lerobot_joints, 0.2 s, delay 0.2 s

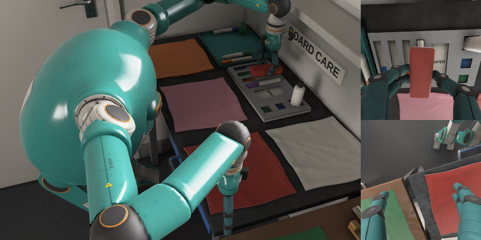R joints 87 102 -50 135 104 -86 -39, 370 -300 870, -1 0 -100, -13 99 0, 126, tips 0 -75 146, 12 74 147, -12 74 147. L joints 105 77 -64 97 -83 96 -28, 538 282 887, -1 0 -100, 29 -96 0, 40, tips 0 29 145, 12 -28 147, -12 -28 146. Torso joints 357. Base. Camera 306 -811 1622, -6 73 -68, 100 7 -1
{"right_j1.pos": 87.2, "right_j2.pos": 102.1, "right_j3.pos": -49.7, "right_j4.pos": 134.8, "right_j5.pos": 103.6, "right_j6.pos": -86.1, "right_j7.pos": -39.5, "right_grip.pos": 100, "right_thumb_x.pos": 0.0, "right_thumb_y.pos": -74.9, "right_thumb_z.pos": 145.6, "right_index_x.pos": 11.5, "right_index_y.pos": 73.6, "right_index_z.pos": 146.7, "right_middle_x.pos": -11.5, "right_middle_y.pos": 73.6, "right_middle_z.pos": 146.7, "left_j1.pos": 105.3, "left_j2.pos": 77.3, "left_j3.pos": -63.5, "left_j4.pos": 97.2, "left_j5.pos": -82.9, "left_j6.pos": 95.8, "left_j7.pos": -27.9, "left_grip.pos": 32, "left_thumb_x.pos": 0.0, "left_thumb_y.pos": 29.1, "left_thumb_z.pos": 145.1, "left_index_x.pos": 11.5, "left_index_y.pos": -28.0, "left_index_z.pos": 146.7, "left_middle_x.pos": -11.5, "left_middle_y.pos": -27.9, "left_middle_z.pos": 146.2, "t1.pos": 356.6, "forward.pos": 0.0, "left.pos": 0.0, "turn_left.pos": 0.0}

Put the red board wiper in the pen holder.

{"right_j1.pos": 87.2, "right_j2.pos": 102.1, "right_j3.pos": -49.6, "right_j4.pos": 134.8, "right_j5.pos": 103.6, "right_j6.pos": -86.0, "right_j7.pos": -39.5, "right_grip.pos": 100, "right_thumb_x.pos": 0.0, "right_thumb_y.pos": -74.9, "right_thumb_z.pos": 145.6, "right_index_x.pos": 11.5, "right_index_y.pos": 73.6, "right_index_z.pos": 146.8, "right_middle_x.pos": -11.5, "right_middle_y.pos": 73.6, "right_middle_z.pos": 146.8, "left_j1.pos": 106.8, "left_j2.pos": 69.0, "left_j3.pos": -64.6, "left_j4.pos": 93.1, "left_j5.pos": -85.3, "left_j6.pos": 95.9, "left_j7.pos": -19.4, "left_grip.pos": 20, "left_thumb_x.pos": 0.0, "left_thumb_y.pos": 16.3, "left_thumb_z.pos": 141.6, "left_index_x.pos": 11.5, "left_index_y.pos": -17.2, "left_index_z.pos": 144.5, "left_middle_x.pos": -11.5, "left_middle_y.pos": -18.7, "left_middle_z.pos": 143.9, "t1.pos": 356.6, "forward.pos": 0.1, "left.pos": 0.0, "turn_left.pos": 0.0}
